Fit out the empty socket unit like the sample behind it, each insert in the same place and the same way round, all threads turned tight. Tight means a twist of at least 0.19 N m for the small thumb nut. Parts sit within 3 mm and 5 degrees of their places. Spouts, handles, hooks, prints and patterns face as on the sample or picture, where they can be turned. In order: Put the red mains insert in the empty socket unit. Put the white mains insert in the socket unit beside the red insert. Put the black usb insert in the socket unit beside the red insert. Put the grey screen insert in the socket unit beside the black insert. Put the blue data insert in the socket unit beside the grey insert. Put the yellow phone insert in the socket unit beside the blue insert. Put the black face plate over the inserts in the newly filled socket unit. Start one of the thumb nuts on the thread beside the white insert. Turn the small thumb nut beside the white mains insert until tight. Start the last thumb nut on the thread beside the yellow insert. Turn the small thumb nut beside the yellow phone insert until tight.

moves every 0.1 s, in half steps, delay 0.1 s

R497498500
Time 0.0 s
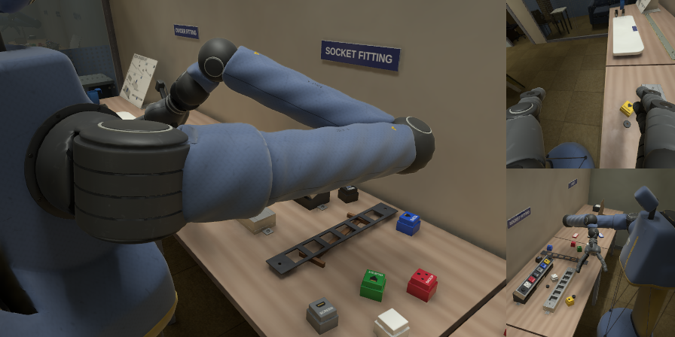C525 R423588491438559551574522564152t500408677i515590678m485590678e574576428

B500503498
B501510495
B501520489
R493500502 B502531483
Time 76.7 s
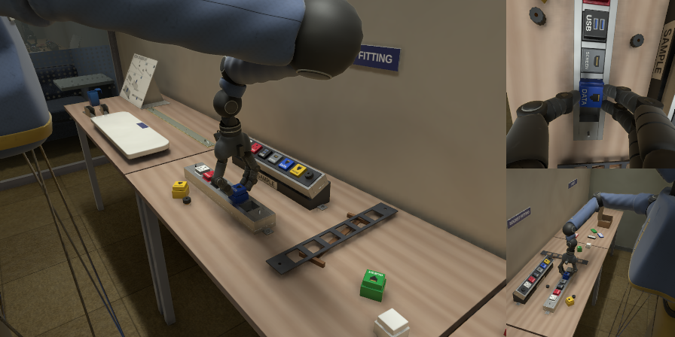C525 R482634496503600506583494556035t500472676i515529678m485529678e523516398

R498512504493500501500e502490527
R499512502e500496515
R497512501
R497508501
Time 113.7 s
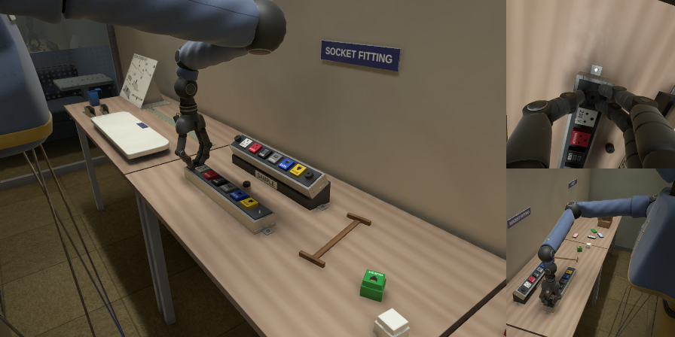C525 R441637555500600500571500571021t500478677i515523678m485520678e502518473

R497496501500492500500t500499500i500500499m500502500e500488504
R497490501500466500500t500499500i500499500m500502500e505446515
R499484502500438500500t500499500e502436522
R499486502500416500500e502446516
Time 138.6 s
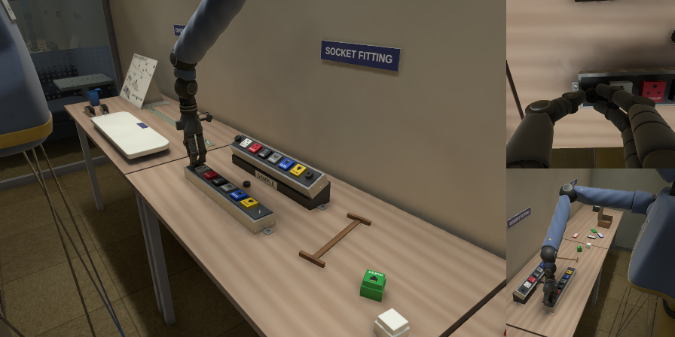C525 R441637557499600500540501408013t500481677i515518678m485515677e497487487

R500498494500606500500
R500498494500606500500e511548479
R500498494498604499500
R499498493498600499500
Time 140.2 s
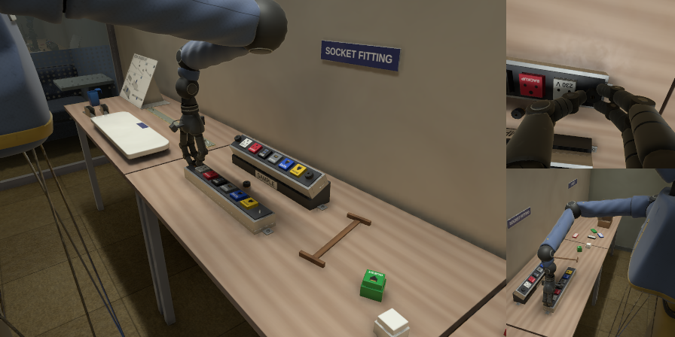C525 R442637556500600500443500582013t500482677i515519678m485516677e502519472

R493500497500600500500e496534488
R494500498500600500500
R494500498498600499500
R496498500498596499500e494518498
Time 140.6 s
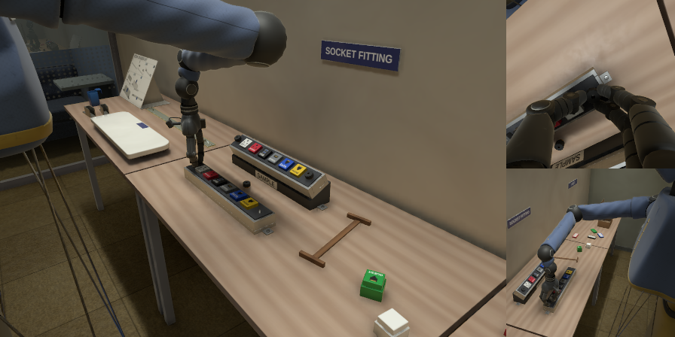C525 R442637556500600501512499599013t500483676i515520678m485517677e502526469

R496500500500584500500e502476512
R497500501500566500500e508448518
R498498499500536500500
hold
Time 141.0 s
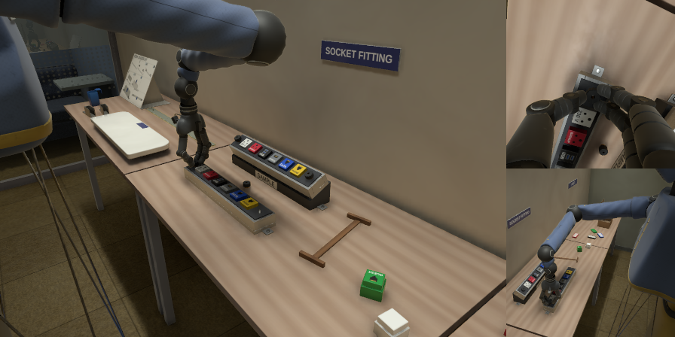C525 R441637556500600500567500574013t500482676i515520678m485516677e502523471

hold
Rt500518492i500484494m500488496
Rt500508497i500492498m500495498
Rt500499500i500501500m500501500
Rt500498500i500502500m500502500
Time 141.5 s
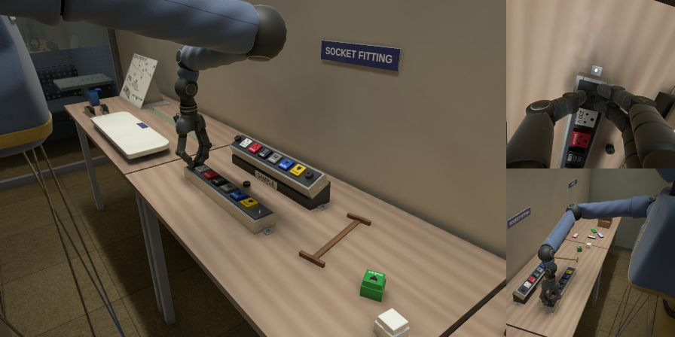C525 R441637556500600500571500571014t500482677i515520678m485517677e502522471

Rt500498500i500503500m500503500
Rt500497500i500503500m500504500
Rt500497500i500503500
hold
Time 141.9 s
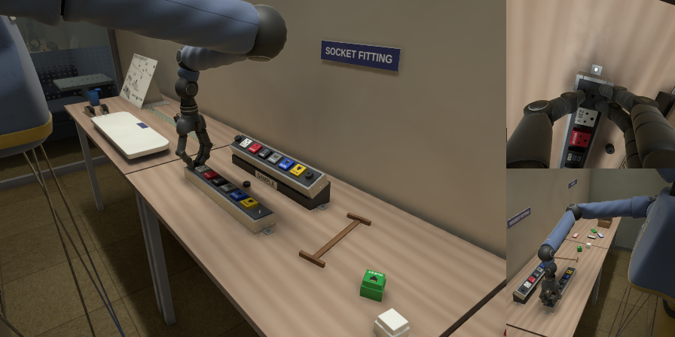C525 R442637555500600500570500571023t500477677i515525679m485521677e502522471

Rt500498500i500500499
Rt500498500i500498500m500501501
Re500492504
R497494501500480500500i500499500m500501500e501458518
R497488501500452500500m500501500e504436523
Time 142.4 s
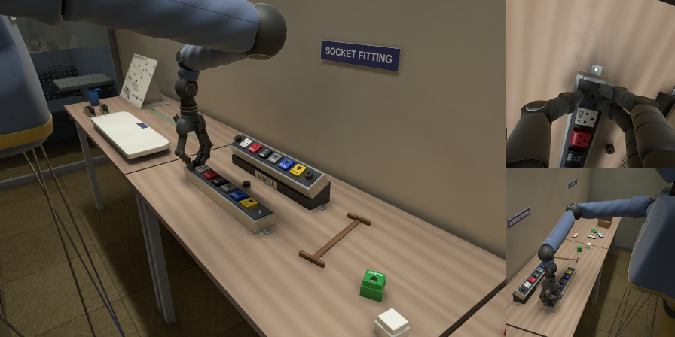C525 R441637555500600500569500572025t500475677i515524678m485523678e502521471

R499484502500426500500e502440520
R498490499500408500500e499456517
R498494499500398500500e498462514
R500496500500396500500
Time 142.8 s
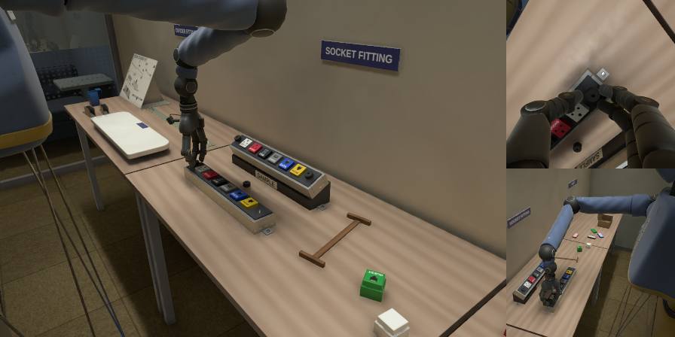C525 R442635555500600500520500598026t500475677i515523678m485523678e502509476

R499496502500400500500e495464517
R499498502500406500500e498474510
R497498501500410500500
R497498501498406499500
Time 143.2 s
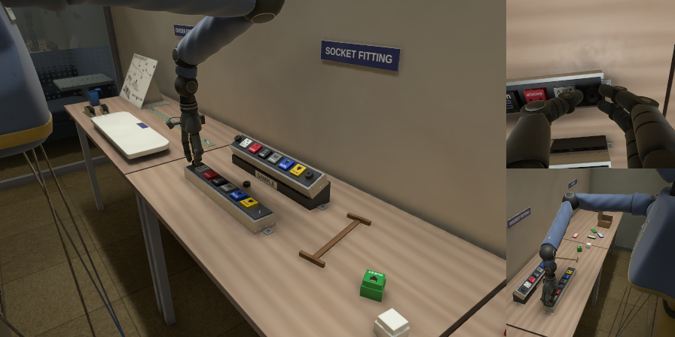C525 R442635556500600500450500587026t500475677i515523678m485523678e502501479

R499496502498400499500
R498496504500398500500
R497498503500396500500e491462518
R497498501500396500500
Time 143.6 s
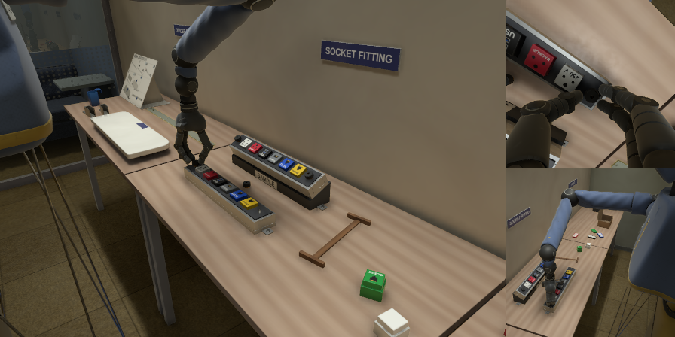C525 R442635556500600500405500532026t500475677i515523678m485523678e500495482

R497496501500396500500
R497498503500396500500e482452527
R497498503500396500500
R497496501500396500500e475452529
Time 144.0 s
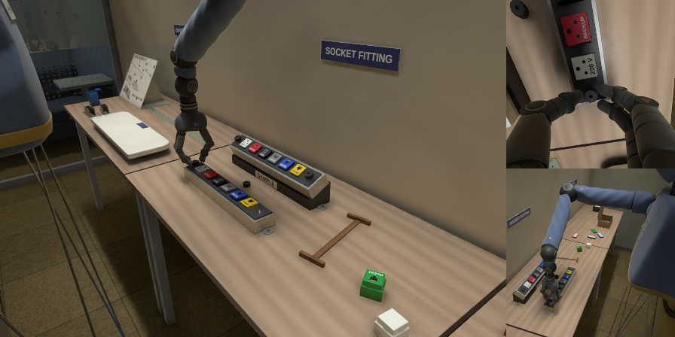C525 R442635556500600500409500458026t500475677i515523678m485523678e497485487

R496496500500394500500
R496496500500394500500e473454528
R496496500500392500500
R496498500498392499500e465452533
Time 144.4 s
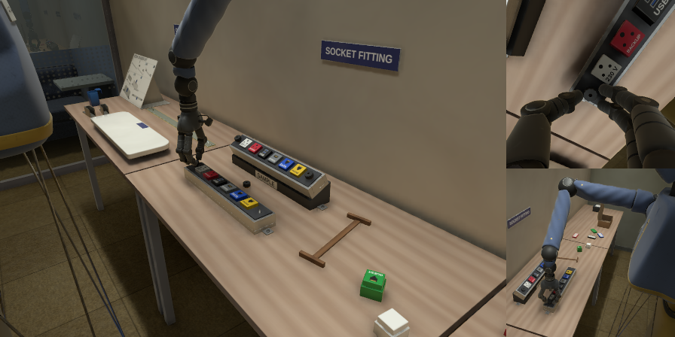C525 R442635556500600500465500406026t500475677i515523678m485523678e492475493

R496500500500390500500
R497496501500390500500
R498498499500392500500e458456533
R496498498500392500500
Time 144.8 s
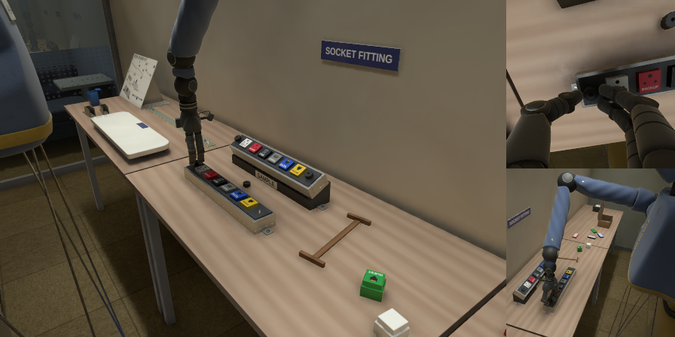C525 R441635556500600500543500410026t500475677i515523678m485523678e484465500

R496496498500392500500
R496498498500392500500e450462533
R496498498500392500500
R496500498500396500500e473486517
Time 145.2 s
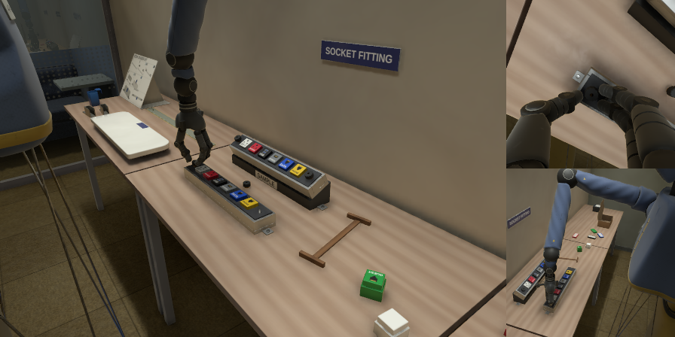C525 R441635556500600500597500476026t500475677i515523678m485523678e470453509

R498502499500402500500e502510501
R503508499500414500500e527532487
R501508498500432500500e539540479
R499506497500462500500e531530482
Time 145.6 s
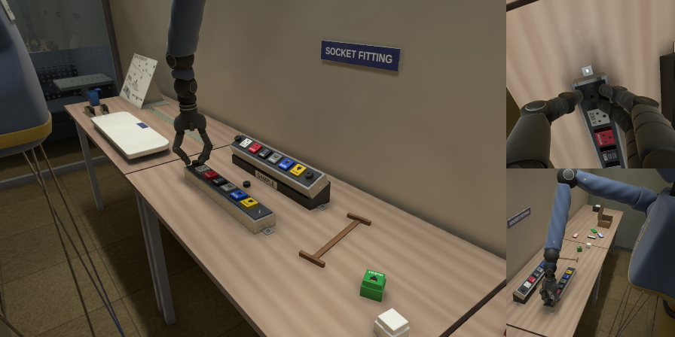C525 R441637556500600500595500533026t500475677i515523678m485523678e472454508

hold
hold
hold
hold
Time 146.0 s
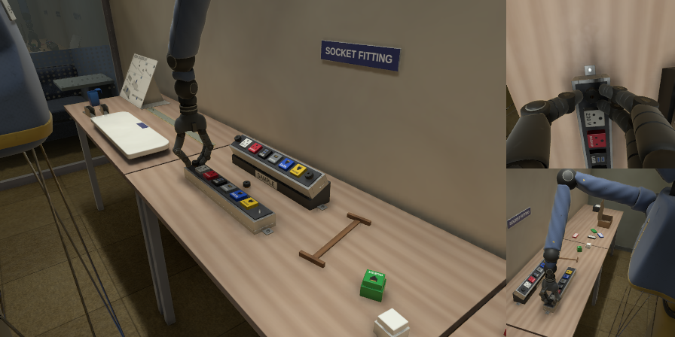C525 R441637555500600500590500543026t500475677i515523678m485523678e475458506

Rt500502500i500499500m500499500
Rt500506500i500495500m500495500
hold
Rt500506500i500495500m500495500
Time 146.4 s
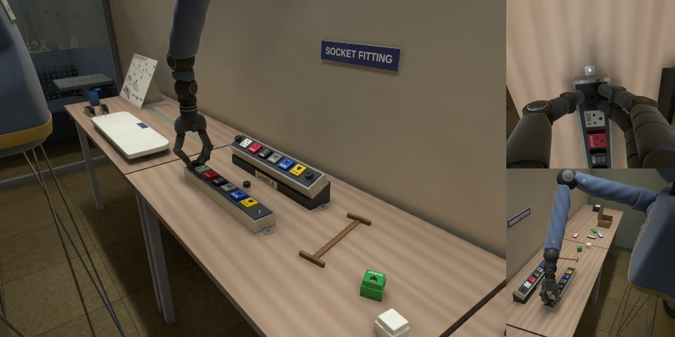C525 R441637556500600500591500542020t500478677i515521678m485521678e475458506

Rt500500499i500500499m500495500
Ri500500499m500498500
Rt500513495i500490497m500492497
Rt500524490i500482494m500485493
hold
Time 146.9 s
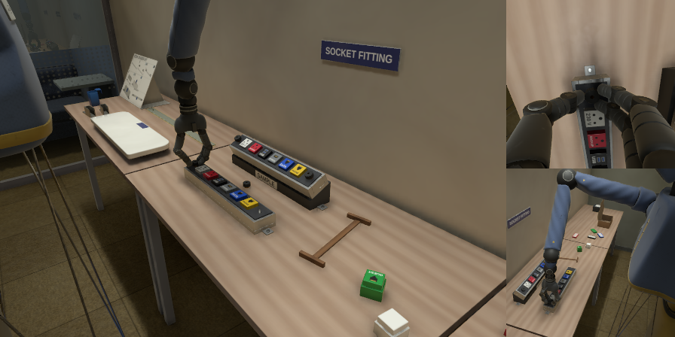C525 R441637556500600500591500542017t500479677i515520678m485517678e475458506

R497496501500516500500t500521491e529530482
R497496501500542500500e567568454
R500498500500570500500t500521491i500483494m500484494e578584441
R500498500500592500500t500524489i500481493m500481492
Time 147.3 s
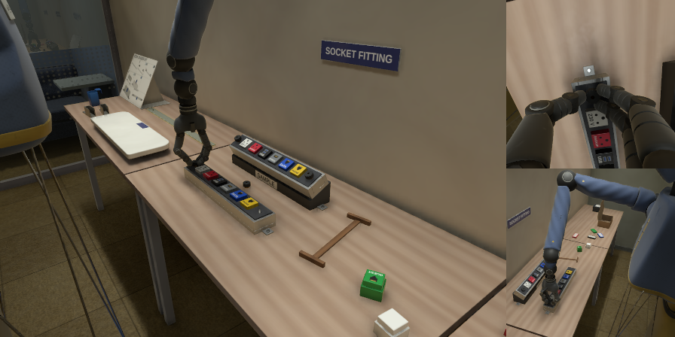C525 R441637556500600500595500530014t500482676i515519678m485517678e482464502

R500498500501604498500t500526487i500479491m500480491
R498496499501610498500t500528486i500478491m500480491
R498496499500610500500i500479491
R501498498500610500500
